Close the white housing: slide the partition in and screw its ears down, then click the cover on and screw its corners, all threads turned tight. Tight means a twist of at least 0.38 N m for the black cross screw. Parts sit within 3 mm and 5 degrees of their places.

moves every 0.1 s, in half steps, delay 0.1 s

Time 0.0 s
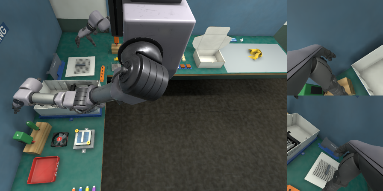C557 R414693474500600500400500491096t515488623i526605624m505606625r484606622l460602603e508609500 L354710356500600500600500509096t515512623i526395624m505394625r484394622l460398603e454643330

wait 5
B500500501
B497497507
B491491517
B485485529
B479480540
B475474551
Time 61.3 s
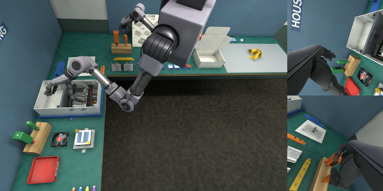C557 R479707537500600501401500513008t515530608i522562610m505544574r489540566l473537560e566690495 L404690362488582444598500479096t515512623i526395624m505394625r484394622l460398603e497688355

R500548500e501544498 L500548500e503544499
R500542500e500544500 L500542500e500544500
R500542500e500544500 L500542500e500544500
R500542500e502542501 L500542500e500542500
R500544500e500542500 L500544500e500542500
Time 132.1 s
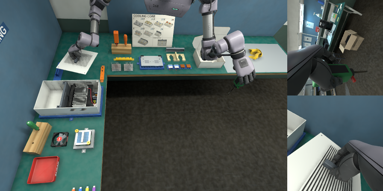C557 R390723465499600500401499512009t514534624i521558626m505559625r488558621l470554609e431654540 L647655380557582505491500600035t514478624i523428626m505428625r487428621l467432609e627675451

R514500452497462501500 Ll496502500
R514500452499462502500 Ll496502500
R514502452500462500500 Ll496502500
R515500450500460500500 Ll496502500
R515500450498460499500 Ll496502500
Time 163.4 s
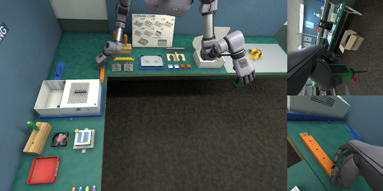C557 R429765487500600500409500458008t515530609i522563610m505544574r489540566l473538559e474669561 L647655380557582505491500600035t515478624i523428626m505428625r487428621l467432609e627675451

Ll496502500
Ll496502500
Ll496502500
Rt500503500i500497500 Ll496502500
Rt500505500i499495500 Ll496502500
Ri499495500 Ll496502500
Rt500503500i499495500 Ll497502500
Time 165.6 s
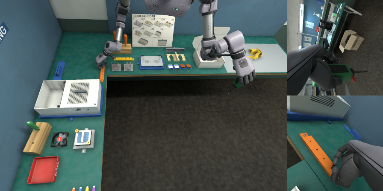C557 R429764487500600500409500458000t515536608i521553610m505544566r488542559l473538554e474669561 L647655380557582505491500600035t515478624i523428626m505428625r487428621l468432609e627675451

R505480508 Ll496502500
R507484512 Ll496502500
R507488512 Ll496502500
Ll496502500
Ll496502500
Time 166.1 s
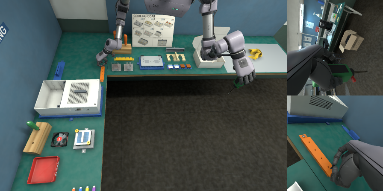C557 R431760490500600500409500458000t515536608i521553610m505545566r488542558l473539554e473666565 L647655380557582505491500600035t514478624i523428626m505428625r487428621l467432609e627675451

R501500498 Ll496503500
Ll496503500
R502494497 Ll496503500
R500478488 Ll496503500
R498454477 Ll496503500
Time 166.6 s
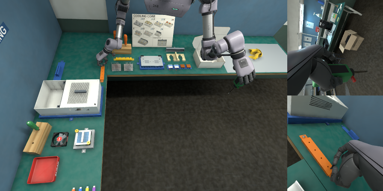C557 R431758489500600500409500458000t515536608i521553610m505545566r488542558l473539554e473665565 L647655380557582505491500600035t515478624i523428626m505428625r487428621l468432609e627675451

R498430463 Ll496503500
R498414456 Ll496503500
R498406451 Ll496503500
R499410450 Ll496503500
R500416445 Ll496503500
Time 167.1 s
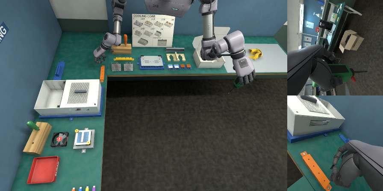C557 R430738479500600500409500458000t515536608i521553610m505545566r488542558l473539554e466662566 L647655380557582505491500600035t515478624i523428626m505428625r487428621l468432609e627675451

R499432435 Ll496503500
R502456420 Ll496503500
R505474403 Ll496503500
R507490397 Ll496503499
R507494393 Ll497503499
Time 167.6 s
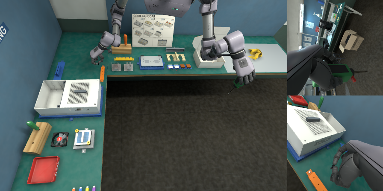C557 R431725459500600500409500458000t515536608i521553610m505545566r488542558l473539554e464671553 L647655380557582505491500600035t515478624i523428626m505428625r487428621l468432609e627675451

R507496390 Ll496503500
R506498395 Ll496502500
R504502405 Ll496502500
R506508425 Ll496502500
R503514454 Ll496502500
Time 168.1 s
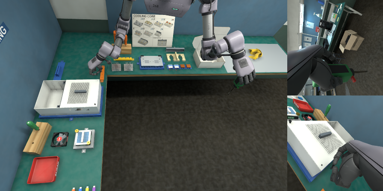C557 R432725432500600500409500458000t515536608i521553610m505545566r488542558l473539554e476686523 L647655380557582505491500600035t515478624i523428626m505428625r487428621l468432609e627675451

R502516478 Ll496502500
R500512493 Ll496502500
Ll496502500
R500502500 Ll496502500
Ll496502500
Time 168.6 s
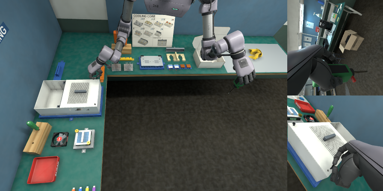C557 R433727427500600500409500458000t515536608i521553610m505545566r488542558l473539554e479687516 L647655380557582505491500600035t514478624i523428626m505428625r487428621l467432609e627675451

Ll496502500
R500500500 Ll496502500
Ll496502500
Ll496503500
R500500500 Ll496503500
Ll496503500
Ll496502500
R500500500 Ll496503500
Ll496503500
Ll496503500
R500506500 Ll496503500
R500510500 Ll496503500
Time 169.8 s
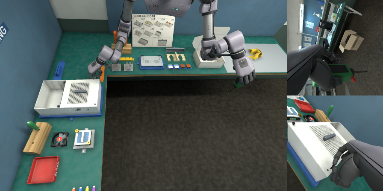C557 R432728428500600500409500458000t515536608i521553610m505545566r488542558l473539554e479687517 L647655380557582505491500600035t515478624i523428626m505428625r487428621l468432609e627675451

R502512501 Ll496503500
R502512501t500504499i499495497l500501499 Ll496503500
R500510500 Ll496503500
Ll496503500
Ll496503500
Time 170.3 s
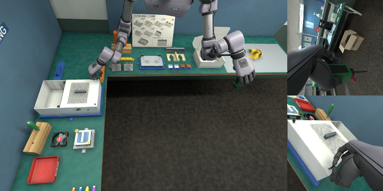C557 R433730428500600500409500458000t515536609i521553610m505545566r488542558l472540553e479687517 L647655380557582505491500600035t515478624i523428626m505428625r487428621l468432609e627675451

Ll496503500
Ll496503499
Ll496503499
Ll496503500
R501504498 Ll496502500
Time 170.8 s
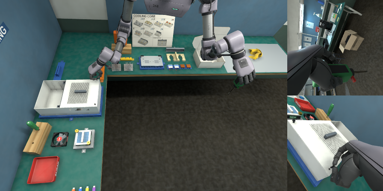C557 R432730428500600500409500458000t514535610i521552609m505545566r488542558l472540553e479687517 L647655380557582505491500600035t515478624i523428626m505428625r487428621l468432609e627675451

R501508498 Ll496502500
R501508498 Ll496502500
R501506498 Ll496502500
R500506500 Ll496502500
R500506500t502505497i500497499 Ll496502500
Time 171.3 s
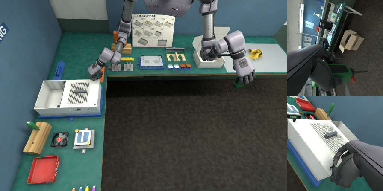C557 R433732427500600500409500458000t514535609i521552609m505545566r488542558l472540553e480687516 L647655380557582505491500600035t514478624i523428626m505428625r487428621l467432609e627675451

R499508502 Ll496502500
R500508500 Ll496502500
R502508501 Ll496502500
Ll496502500
Ll496502500
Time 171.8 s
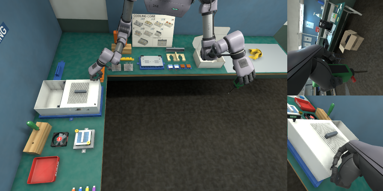C557 R432732427500600499409500458000t515535609i521552609m505545566r488542558l472540553e480687516 L647655380557582505491500600035t514478624i523428626m505428625r487428621l467432609e627675451

Ll496502500
Ll496502500
R501504503 Ll496503500
R501498503 Ll496503500
R500492500 Ll496502500
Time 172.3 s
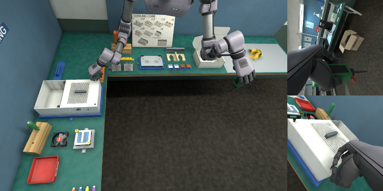C557 R433732428500600500409500458000t515535609i521552609m505545566r488542558l472540553e480687517 L647655380557582505491500600035t515478624i523428626m505428625r487428621l468432609e627675451

R500484500 Ll496502500
R500480500 Ll496503500
R500480500 Ll496503500
R500488500 Ll496503500
R501494498 Ll496503500
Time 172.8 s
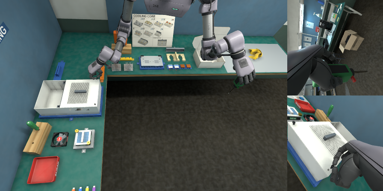C557 R432728428500600500409500458000t515535609i521552610m505545566r488542558l472540553e479687517 L647655380557582505491500600035t515478624i523428626m505428625r487428621l468432609e627675451

Ll496503500
Ll496503500
R500500500501500498500 Ll496503500
R500504500502500494500 Ll496503500
R500506500501500491500 Ll496503500
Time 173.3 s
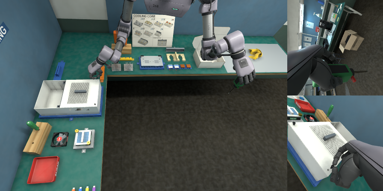C557 R433728428501600500409501458000t515535609i521552610m505545566r488542558l472540553e479687516 L647655380557582505491500600035t515478624i523428626m505428625r487428621l468432609e627675451

R499510502500500493500 Ll496503500
R499512502500500496500 Lr500507499l496503500
R500512500 Ll496503499
Ll496503499
Ll496503500
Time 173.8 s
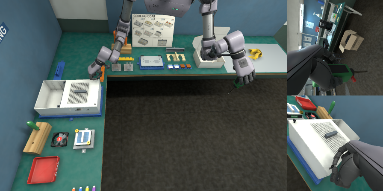C557 R433730428506600501409505458000t515535609i521552610m505545566r488542558l472540553e477687516 L647655380557582505491500600035t515478624i523428626m505428625r487428621l468432609e627675451

Ll496502500
Ll496502500
Ll496502500
Ll496502500
R500504500 Ll496502500
R500508500 Ll496502500
R500508500 Ll496502500
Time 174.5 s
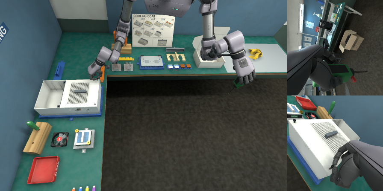C557 R433731428506600501409505458000t515535609i521552610m505545566r488542558l472540553e477687516 L647655380557582505491500600035t514478624i523428626m505428625r487428621l467432609e627675451

R500506500 Ll496503500
R501506498 Ll496503500
R501506498 Ll496503500
R500504500 Ll496503500
R500504500 Ll496503500
